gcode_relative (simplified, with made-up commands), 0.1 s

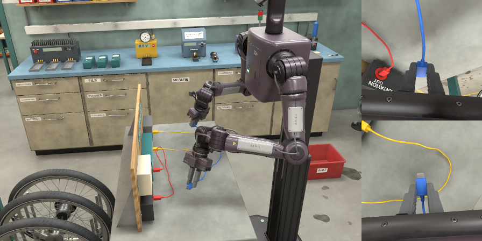R 361 -206 131, 22 -36 -91, -86 -52 0, 17. L 459 255 108, 32 27 -91, -64 77 0, 17. Base. Camera 654 1340 974, -13 -88 -46, -99 16 -3

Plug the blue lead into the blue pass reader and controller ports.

T1 G91 G1 X12.3 Y15.8 Z3.5 A-0.3 B0.1 C3.7 S0.0
T2 G91 G1 X6.8 Y0.0 Z6.3 A0.0 B-0.1 C-3.6 S0.0
